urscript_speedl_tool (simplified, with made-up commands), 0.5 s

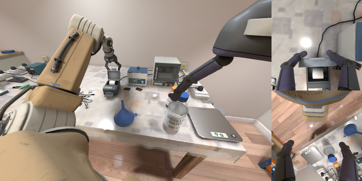R 138 125 101, 0 100 0, -69 0 72, 126, tips 0 -74 146, 0 74 147. L -177 296 702, 3 93 37, 100 0 -6, 55, tips 0 36 146, 0 -36 147. Camera 422, 0 58 81, 100 0 0

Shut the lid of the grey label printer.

right: speedl(in_tool([0.000, 0.000, 0.000, 0.00, 0.00, 0.00]), a=5)
right: rq_move(0)
right: set_thumb([0.000, 0.000, 0.000])
right: set_index([0.000, 0.000, 0.000])
left: speedl(in_tool([-0.127, 0.001, -0.057, 0.00, 0.00, 0.00]), a=5)
left: rq_move(141)
left: set_thumb([0.000, 0.000, 0.000])
left: set_index([0.000, 0.000, 0.000])
